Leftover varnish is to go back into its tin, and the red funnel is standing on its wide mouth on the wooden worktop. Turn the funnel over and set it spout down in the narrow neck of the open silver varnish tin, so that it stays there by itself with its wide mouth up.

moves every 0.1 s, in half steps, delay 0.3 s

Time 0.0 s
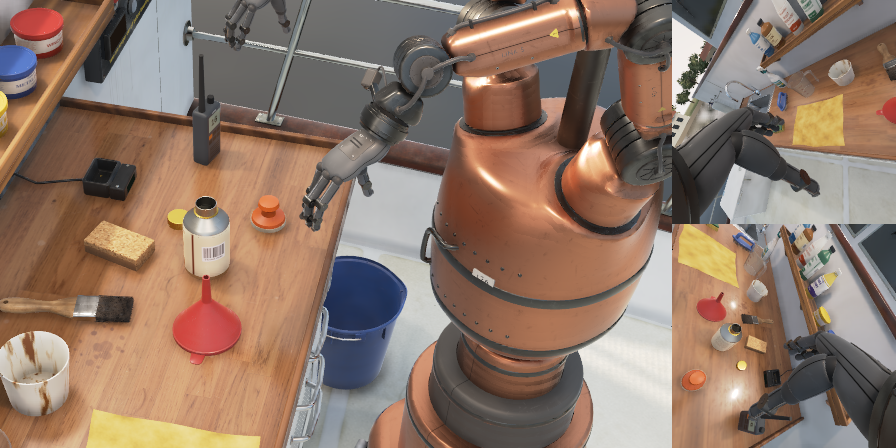C541 R483753653499600500418499443081t513490603i518589604m503590605r489590602e569676688 L515741533500600500582500557081t513510603i518411604m503411605r489410602e611680561

hold
Lm500501500
Li498500500m500516499r500509501
Li496500500m500537488r500536496
Li496500500m501547468r502554473
Li497500500m502536463r502545457
Lm501517472r502522462
Lm501504488r501504480
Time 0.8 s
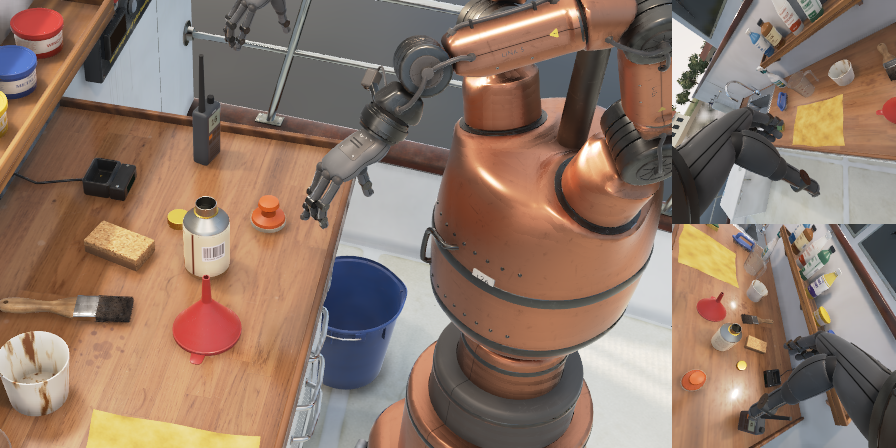C541 R483753653499600500418499443081t513490603i518589604m503590605r489590602e569676688 L515741533500600500582500557073t513510603i515411604m503437600r489433602e611680561

Lm500501494r500501493
Lt500499500i500501500m500500496r500499495
L495504504501500503500t500488501i500511501
L487508511503502506500t500486501i500514501
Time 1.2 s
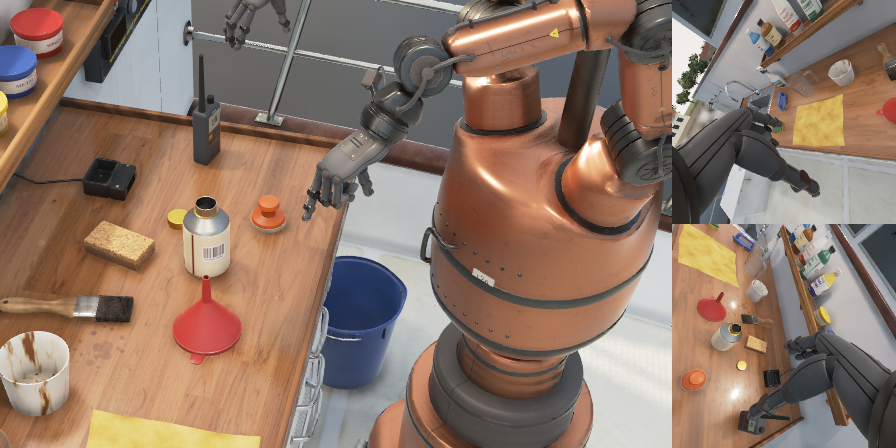C541 R483753653499600500418499443081t513490603i518589604m503590605r489590602e569676688 L515741533500600500582500557061t513511603i513411604m505463565r492467559e611680561

L472522521509504512500t500489501i500510501
L458540532516508520500t500488501i500512501m500500499r500500499
L449554536521508525500t500496500i500504500m501500500r501500500
L446564537523508524500t500486499i500514499m500500499r500500499
